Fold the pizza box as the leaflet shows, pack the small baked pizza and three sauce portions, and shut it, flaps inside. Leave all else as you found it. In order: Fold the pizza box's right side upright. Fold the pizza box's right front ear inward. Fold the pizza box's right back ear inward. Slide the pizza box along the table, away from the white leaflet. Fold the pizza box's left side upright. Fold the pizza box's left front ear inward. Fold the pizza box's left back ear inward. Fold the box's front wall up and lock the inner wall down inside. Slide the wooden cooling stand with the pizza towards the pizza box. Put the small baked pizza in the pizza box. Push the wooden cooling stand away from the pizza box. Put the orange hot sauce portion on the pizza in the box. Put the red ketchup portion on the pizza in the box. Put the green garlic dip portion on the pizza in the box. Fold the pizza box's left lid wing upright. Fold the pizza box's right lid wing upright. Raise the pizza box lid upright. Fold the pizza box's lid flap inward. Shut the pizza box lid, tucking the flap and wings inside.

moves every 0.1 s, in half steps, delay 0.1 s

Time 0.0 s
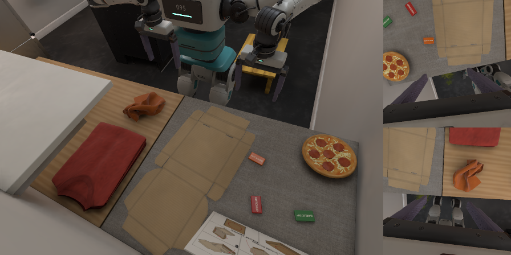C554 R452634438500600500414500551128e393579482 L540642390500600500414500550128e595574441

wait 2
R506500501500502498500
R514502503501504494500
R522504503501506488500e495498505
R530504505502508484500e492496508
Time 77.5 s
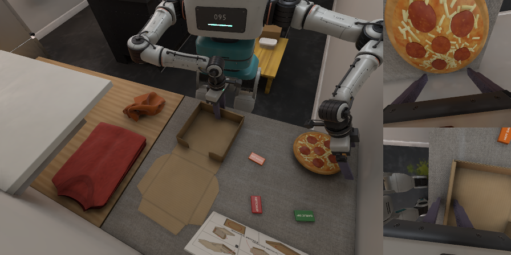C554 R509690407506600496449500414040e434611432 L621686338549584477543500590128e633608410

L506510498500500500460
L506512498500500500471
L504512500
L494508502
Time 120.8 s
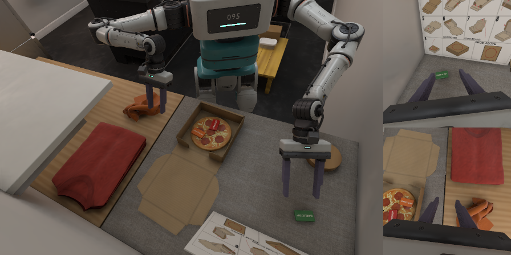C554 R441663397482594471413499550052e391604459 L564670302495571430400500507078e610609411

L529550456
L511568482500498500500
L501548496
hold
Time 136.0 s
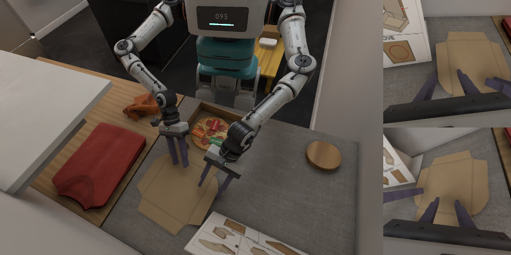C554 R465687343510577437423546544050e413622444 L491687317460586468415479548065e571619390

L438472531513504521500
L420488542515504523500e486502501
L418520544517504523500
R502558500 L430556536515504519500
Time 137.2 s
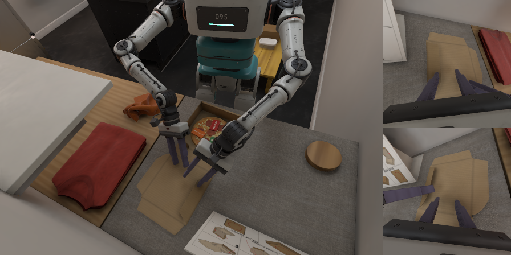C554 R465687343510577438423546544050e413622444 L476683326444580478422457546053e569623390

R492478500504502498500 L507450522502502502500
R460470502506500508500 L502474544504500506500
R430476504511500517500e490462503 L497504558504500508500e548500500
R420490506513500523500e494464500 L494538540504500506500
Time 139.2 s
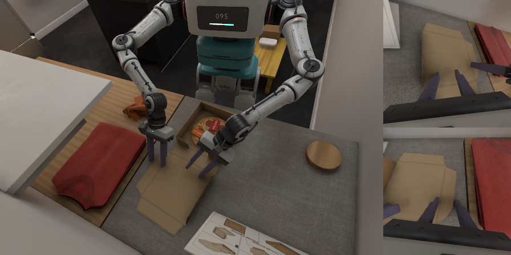C554 R439690348483588455415510551053e414616442 L477687336440577479424454546050e579625390

R521510481 L492556506
R523510479 L490556509
R529508476 L486556509
R537508472e521498485
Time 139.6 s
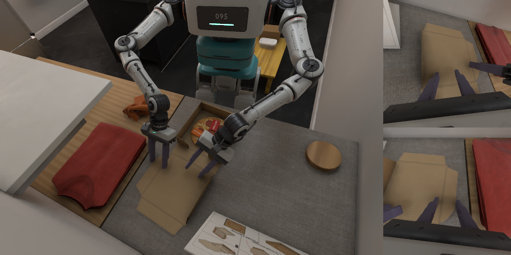C554 R440690347481588456415508553056e417616440 L477687336441578478423455546051e579624390

R542506470
R545500472493494488500 L487556511508504504500
R549492473 L489556511
R549486473491494484500
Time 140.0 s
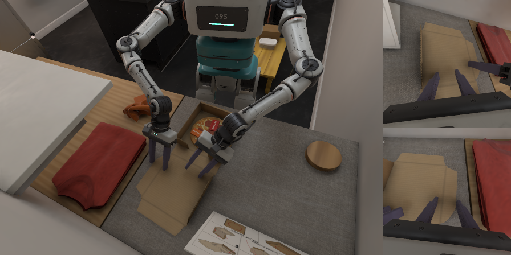C554 R441690346479588457416506554058e420616438 L477687336442578477422456545051e578624390

R549480475491494482504
R545480480491494482490 L492556508
R537482486 L496556504
R520488497495494486500
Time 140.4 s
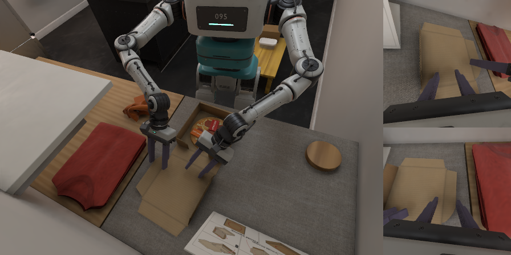C554 R441686345482587454416510553058e418615439 L477687336442578478423456546050e578624390

R502496506 L500556502
R481508511500498494503
R465516514
R478526507
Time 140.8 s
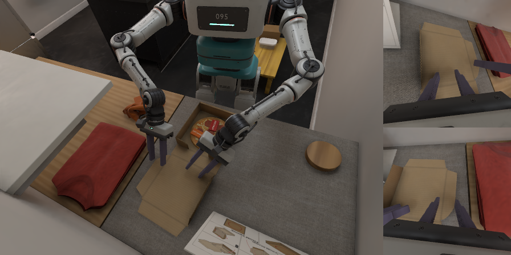C554 R440685347487587452415515551049e413614443 L477687336440577478424454545049e579625390

R496532496500500498500e498506502 L500556502
R517520481498500492500 L500556502
R533498472495500486500
R535480474493500484500
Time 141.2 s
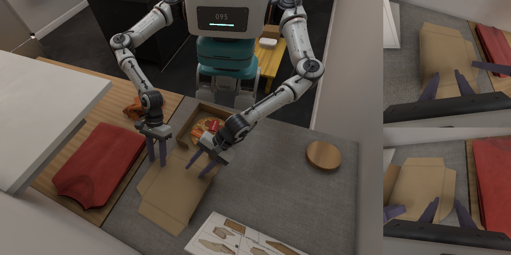C554 R441688347491586451416520550053e412616444 L477687336440577479424454546049e579625390

R539468472489500485500
R534474470489500483500
R544486466489500481500
R544512466491500482500
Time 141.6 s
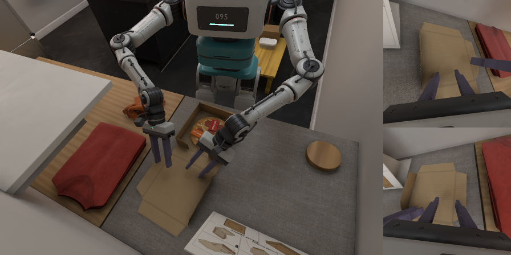C554 R450681342501583444419534548052e412616444 L477687336440577479424454546049e579625390

R538534470493500486500e516520491
R521542479495500490500
R505538490
R500524494500500498500
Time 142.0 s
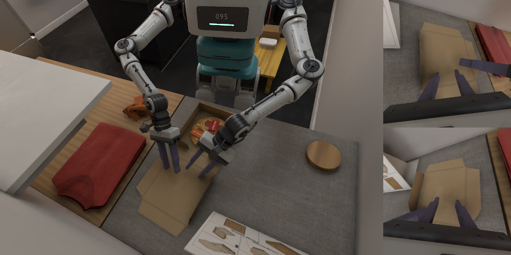C554 R457686337508579440423543547052e415620442 L477687336440577479424454546049e579625390

hold
hold
R490482501504500504500
R476456509509500510500
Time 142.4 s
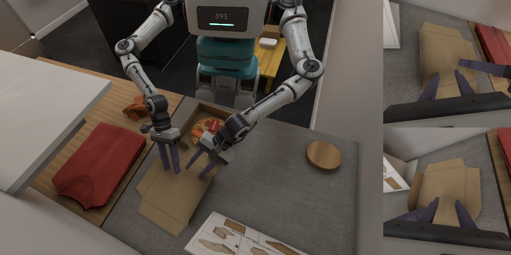C554 R457686338508579440423543547052e415621442 L477687336440577479424454546049e579625390

R457464518513500517500
R441492527517500525500e492462502
R438506531517500527500
R439512529517500527500
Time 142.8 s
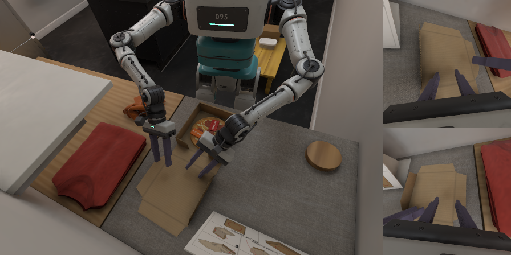C554 R447679343495585447417526550052e413614443 L477687336440577479424454546049e579625390

R453538520515500519500
R472558509509500512500
R488546501504500506500
R494520496
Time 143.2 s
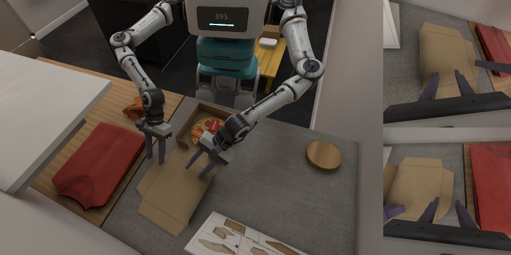C554 R439686349484588455415511551052e413614443 L477687336440577479424454546049e579625390

hold
hold
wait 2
R500510492
R499512490
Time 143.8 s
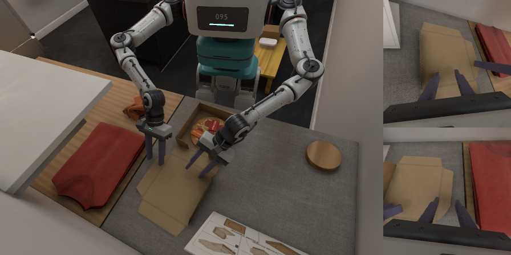C554 R438687349483587454415511551052e413614443 L477687336440577479424454546049e579625390

R497514490
hold
hold
R498506492 L500554502
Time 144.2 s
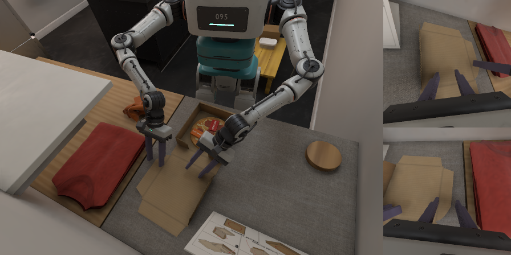C554 R438688348483587454415511551052e414615442 L477687336440577479424454546049e579625390

R499504486502496500500 L500540500506500500500
R499502480502494500500 L500524500e496502500
R499510486 L502516498504498500500
R502520494 L504512496
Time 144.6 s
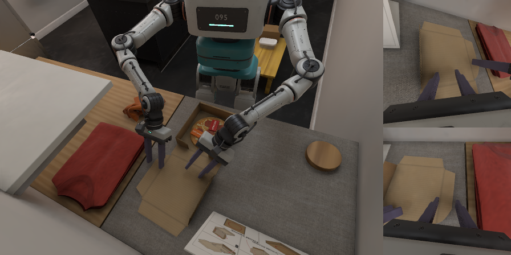C554 R438688345485588455414510549052e414615442 L477687336441578480423454545051e579624390

R502524498 L504532496502498502500
R502522498 L504552496
R506516494 L504556500
R510516491
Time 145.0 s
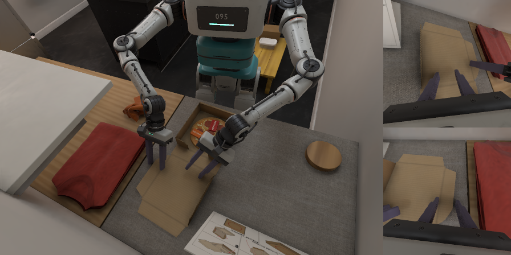C554 R438690345484587454413510549053e416616441 L477687335440577478424453544049e579624390

R519516487 L500556502
R527516483 L496556504
R533516480 L492556504
R533516478e517498489 L490556507
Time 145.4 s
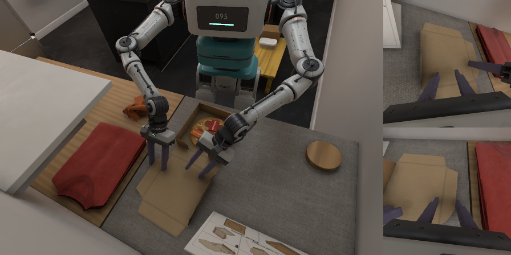C554 R440690344482588455414507550055e418617439 L477687335441577477423454544050e579624390

R543514474498496492506e521500485
R548512469 L490556507
R551506471493494486500
R553500475493494484500 L490556509
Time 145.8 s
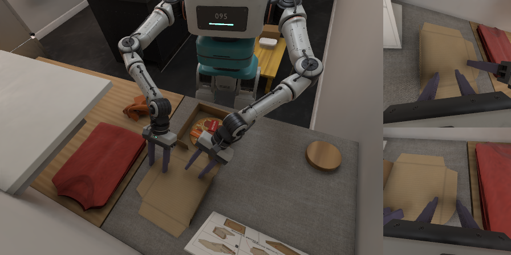C554 R441691343479588457414505551059e422616437 L477687335442578476422456544051e578624390

R553492475493494482490 L492556508
R553486477493494480500
R549484483493492482496 L494556508
R541486488495492484500 L498556506
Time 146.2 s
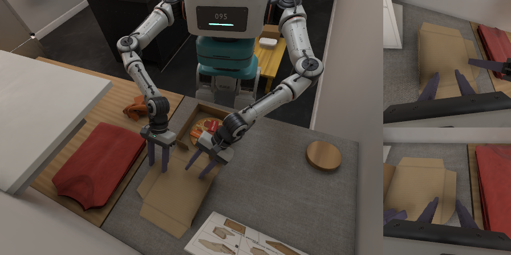C554 R441688342482587455415509551055e421615437 L477687335442578476422456544051e578623390

R522494499 L500556504
R504502508497496488500 L502556502
R487510515
R473514515
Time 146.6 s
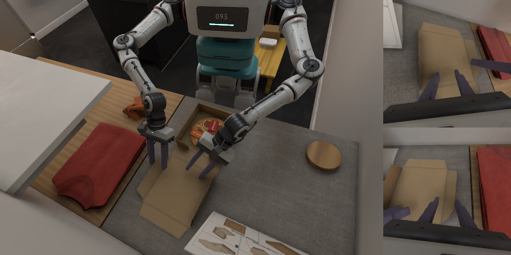C554 R442685343487587452413514548052e417615440 L477687335441577477423454544049e579624390

R478526507
R496532494500500496500
R517518483498502492500
R533500476495502486500e508500494
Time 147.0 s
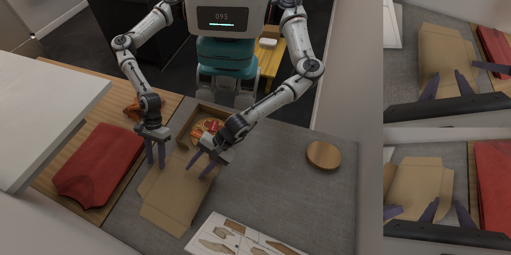C554 R439689345490587451414517548052e413617443 L477687335441577477423454544049e579624390

R535482474493500484500e502494498
R538466470491498482500e498494502
R556470463489496481500e504496498
R570484458487496477500
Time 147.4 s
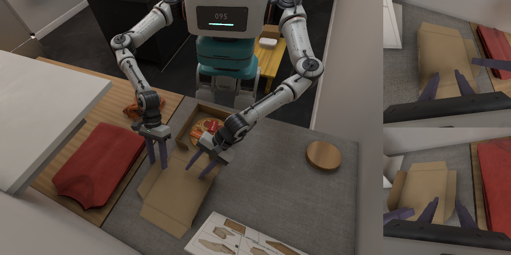C554 R443683342497585447417527549056e413616443 L477687335441578477423454544050e579624390

R576514458487496477500 L502556504
R558538465491498480500
R533548478495498486500 L500556504
R513544487498498492500
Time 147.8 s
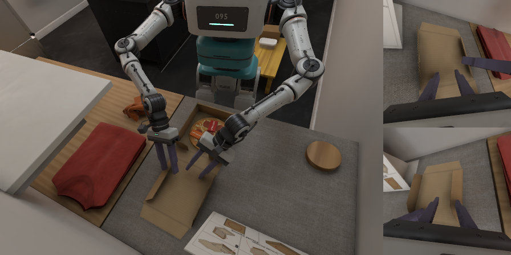C554 R456684336508580441421541545053e416619441 L477687335441577477423454544049e579624390

R506532492
R504524492500500496500
hold
hold
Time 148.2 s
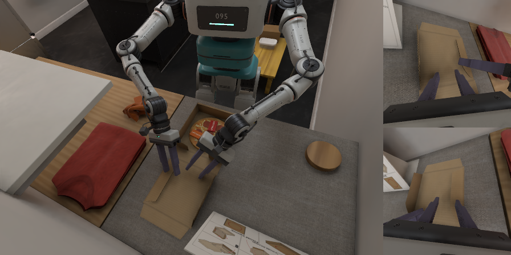C554 R456686335509579440421543545052e417621441 L477687335441577477423454544049e579624390

R503496486502494500478 L504548500508500500540
R497468482504490506500 L506540498508496500540
R481450487509492516500 L508534496506494500540
R464450496513496525500e517450481 L508522494504496500540
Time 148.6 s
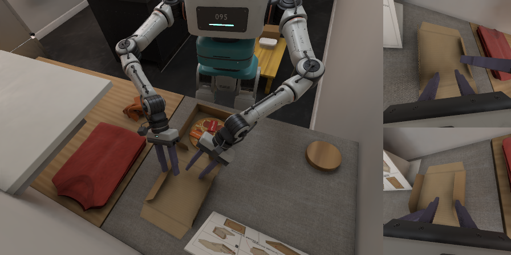C554 R455681334508581442418538542051e417619440 L477687335441577477422453542050e579624390

R451472489516500529500e533456474 L514504491504496498540
R445500477518500533500 L527486485502496494540
R448514471518500533500 L516450497502500496533
R447510477516502531500 L506418506502504496500e512452495
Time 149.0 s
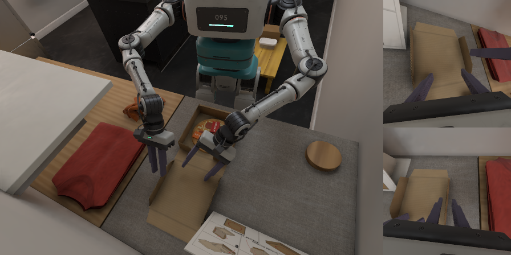C554 R445677330489588453411513544030e425611434 L479683334443579477421454540097e580622390

R463504490509500520500 L515434525501510488500e506452494
R488502497502500508500 L532468536501516476500e508456498
L538484542501520472500
L538488544501520472500
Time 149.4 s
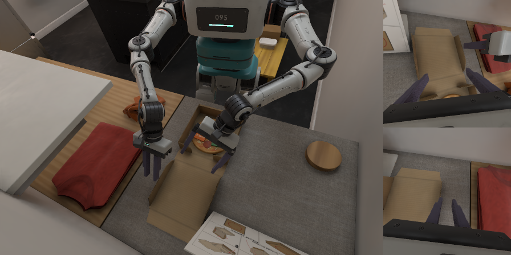C554 R439678328479588458411500545030e435611429 L484671340451585482420464547121e582612389

L538490544501520474500
L539492548501522474500
L539496554501524476500
L537498556501526478500
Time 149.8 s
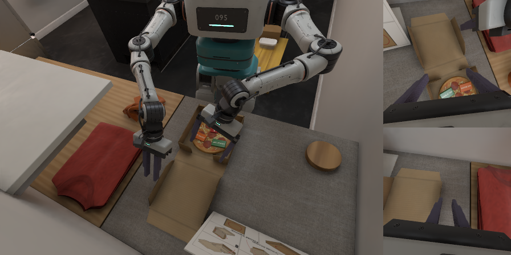C554 R439678328479588458411500545030e435611429 L492668350467594488423480560121e583606389

L537502560501528480500e516482503
L535504562501530484500e518482503
L535504564501530484500
L537504562501530482500
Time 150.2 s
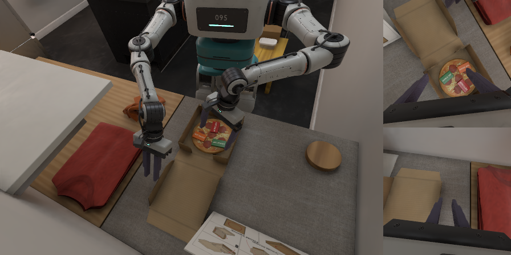C554 R439678328479588458411500545030e435611429 L500668364478597494436490576121e587602389

L537504562503530482500
L535502562503528482500
L535502562501528484500
L535506560501528484500
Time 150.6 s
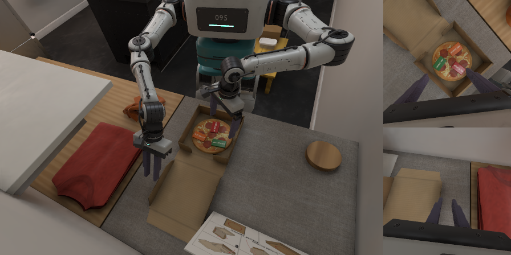C554 R439678328479588458411500545030e435611429 L509669378491600498454497589121e589600390

L531522550503524486500
L522534537503518490500e494506498
L511526519502508494500e494504498
L502510506500502498500e498498500
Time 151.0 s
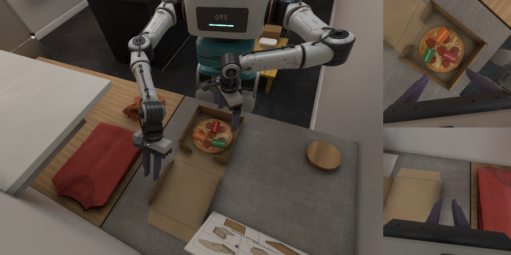C554 R439678328479588458411500545030e435611429 L515674388500600500469500595121e590600390

hold
hold
hold
hold
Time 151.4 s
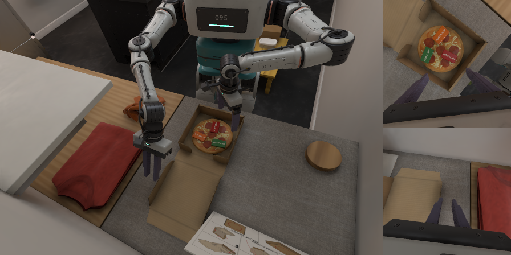C554 R439678328479588458411500545030e435611429 L515674388500600500469500595121e589600390

R500500500
R500496504 L500500500
R500494506
hold
hold
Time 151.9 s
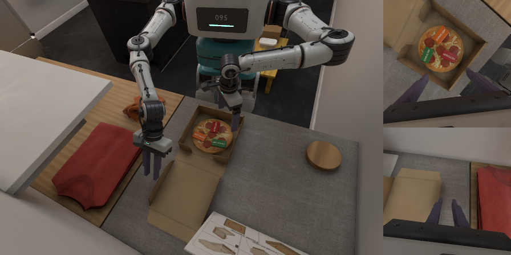C554 R439677329479588458411500545030e434611430 L515674388500600500469500595121e589600390

R521502483500496500500 L510516495500496500500
R538508470500492500500 L520530493500492500500
R531528478500492500500 L516530493500492500500
R510546491 L504524498
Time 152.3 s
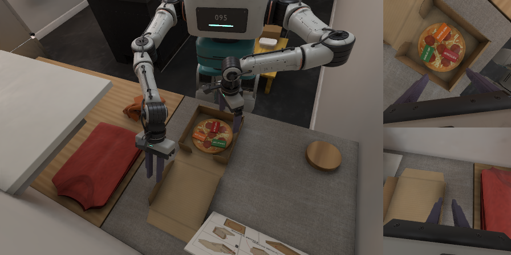C554 R443678326480588458410500543030e441612427 L517677387500600500466500594121e591601390

R498556498500500500500 L498514500
R500554498
R502534498
hold
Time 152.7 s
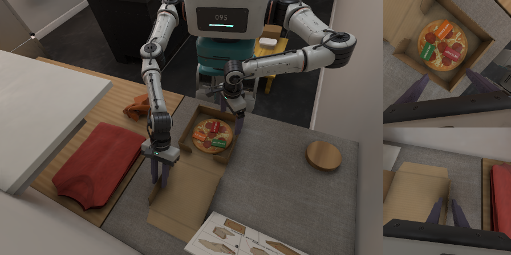C554 R445689324481588457409500541030e446618427 L518679387500600501465499594120e592602390

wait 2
L498514500
hold
R498502498
hold
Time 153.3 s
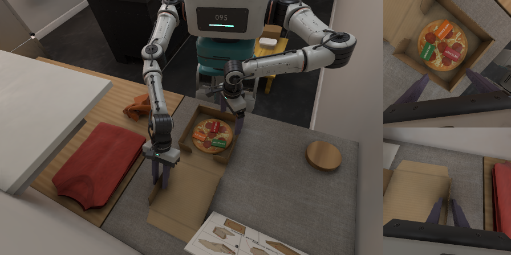C554 R445690324481588457409500541030e446619427 L518679387500600501465499594120e592602390

R500502498
hold
hold
R500502498500500500470
hold
